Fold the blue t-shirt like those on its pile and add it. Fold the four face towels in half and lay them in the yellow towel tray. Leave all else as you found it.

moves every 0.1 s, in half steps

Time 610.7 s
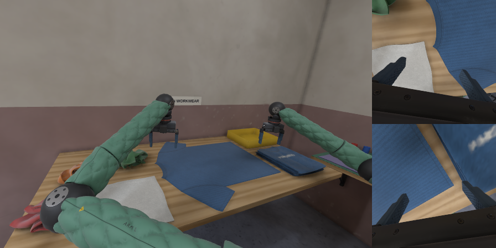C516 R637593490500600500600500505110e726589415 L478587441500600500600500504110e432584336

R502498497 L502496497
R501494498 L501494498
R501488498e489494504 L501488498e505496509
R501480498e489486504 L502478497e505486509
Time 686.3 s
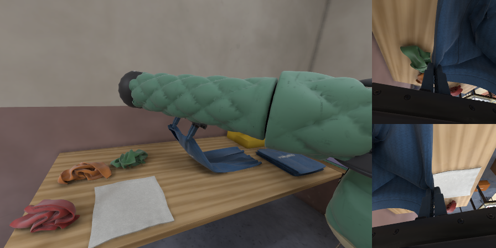C516 R509576446458589481547504412004e652567467 L487576491460590482540500408004e467510382

R540484517494500513500e550518504 L542482515493500515500e545492556
R545484518494498513500 L548484517493500515500e551480558
R548484517494498513500 L549484519495500516500e557464560
R552488518493500512500 L552486521494500513500e566454565
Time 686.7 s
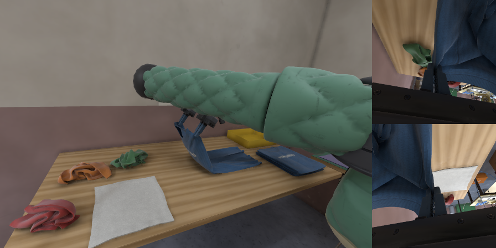C516 R518573450449583478547505412004e665571468 L496573495450584478540500409004e475503392

R557488522494500511500 L555486524494500513500e574450567
R558488523496500512500 L560486525494500513500e579464568
R561490523496500512500 L563488524496500512500e574488561
R561490526494500511500 L564490525497500510500e575496560
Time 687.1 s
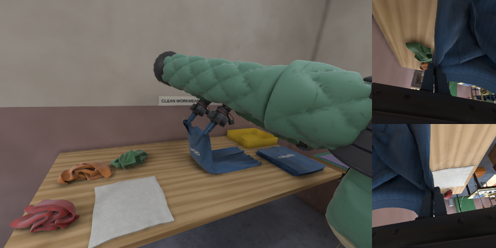C516 R531571455441577475546506411004e680575467 L509571501442577474540500409004e489493403

R564494525495500509500 L566494527495500509500e589490565
R569494529495500509500 L570492530495500509500e593496564
R570494528497500508500 L572492529498500509500e583514556
R555496521498498506500 L555496521499500507500e565524544
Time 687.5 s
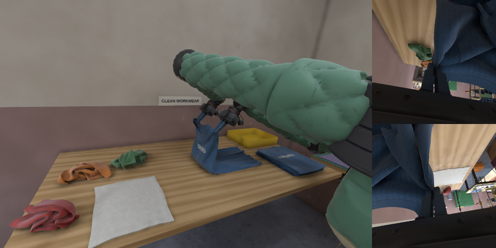C516 R546570462436572472545506411004e697578465 L524570508437572472541500409004e505489414

R539496516 L540498514499502504500e552522534
R516498505499500502500 L516498505
L504498498500500500500
hold
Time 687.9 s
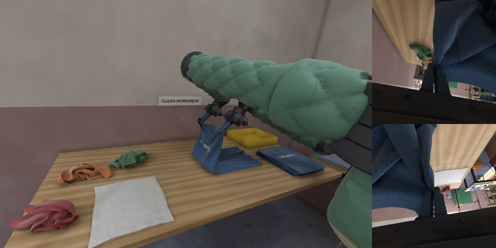C516 R551570464435570471546506411004e702578464 L530570510435571472540500408004e510490417

hold
hold
hold
L498498496
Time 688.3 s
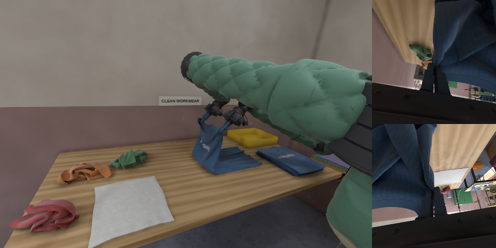C516 R552570464435570471546506411004e703578464 L530570510435571472540500408004e511490417

L495498496
hold
hold
hold
